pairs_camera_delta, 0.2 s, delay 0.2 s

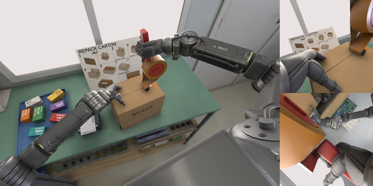R -15 -191 559, -72 -47 51, -67 66 -34, 10, tips -10 1 102, 14 24 72, 5 24 68, -7 19 65, -16 26 67. L -93 13 672, 47 35 81, 25 83 -50, 81, tips 17 11 103, 17 -87 105, 4 -88 105, -8 -93 101, -23 -86 87. Base. Head -26 53. Camera 1572, 0 -60 -80

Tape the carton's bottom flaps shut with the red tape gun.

R: position x=+0 y=-1 z=+2 rotation rx=-0.2 ry=+0.4 rz=-0.3 grip=-3 thumb thumb_x=-1 thumb_y=+3 thumb_z=+0 index index_x=-1 index_y=-1 index_z=-1 middle middle_x=+0 middle_y=-1 middle_z=-3 ring ring_x=+0 ring_y=-2 ring_z=-8 little little_x=+3 little_y=-1 little_z=-5 | L: position x=+5 y=-21 z=-30 rotation rx=+2.2 ry=-0.4 rz=+1.5 grip=-68 thumb thumb_x=-2 thumb_y=-53 thumb_z=-2 index index_x=+0 index_y=+27 index_z=+2 middle middle_x=+0 middle_y=+19 middle_z=-1 ring ring_x=-2 ring_y=+15 ring_z=+2 little little_x=+0 little_y=+6 little_z=+3 | base forward=+0 left=+0 turn_left=+0.0
